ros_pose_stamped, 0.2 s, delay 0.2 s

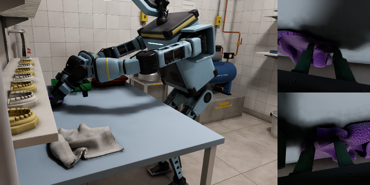R 774 -67 782, 62 10 -77, -15 99 1, 36. L 792 77 786, 62 -33 -71, 47 88 0, 38. Base. Camera 885 1126 1129, -45 -85 -28, -89 46 3
right_pose: {position: {x: 0.7745, y: -0.0672, z: 0.7821}, orientation: {x: -0.071, y: 0.939, z: 0.030, w: 0.334}}
right_gripper: {position: 0.0363}
left_pose: {position: {x: 0.7923, y: 0.0773, z: 0.7856}, orientation: {x: 0.228, y: 0.897, z: -0.090, w: 0.367}}
left_gripper: {position: 0.0377}
base: {forward: 0.0000, left: 0.0000, turn_left: 0.000}

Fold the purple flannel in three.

right_pose: {position: {x: 0.7734, y: -0.0620, z: 0.7820}, orientation: {x: -0.072, y: 0.940, z: 0.026, w: 0.333}}
right_gripper: {position: 0.0233}
left_pose: {position: {x: 0.7924, y: 0.0780, z: 0.7859}, orientation: {x: 0.227, y: 0.897, z: -0.090, w: 0.367}}
left_gripper: {position: 0.0216}
base: {forward: 0.0000, left: -0.0002, turn_left: 0.000}
